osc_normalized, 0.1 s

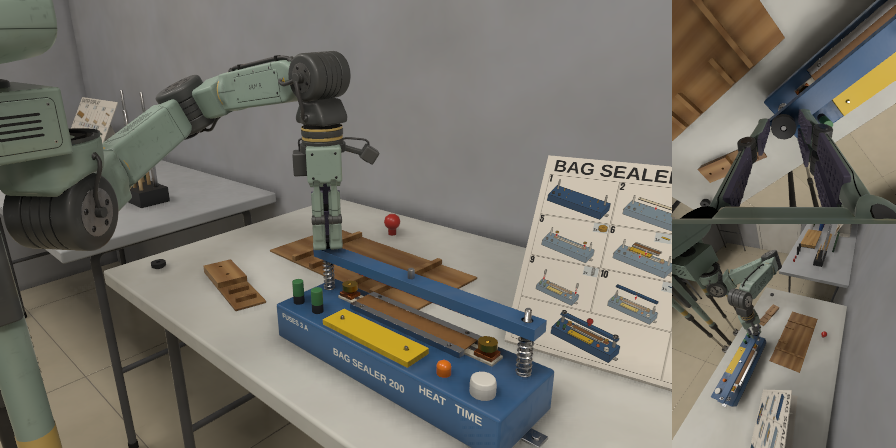R 556 -186 160, 0 0 -100, -65 -76 0, 36. Base. Camera 17 -796 462, 64 69 -33, 73 -69 -4

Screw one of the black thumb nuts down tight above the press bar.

[0.005, 0.003, -0.002, -0.002, -0.001, 0.332, 0.40, 0.000, 0.000, 0.000]
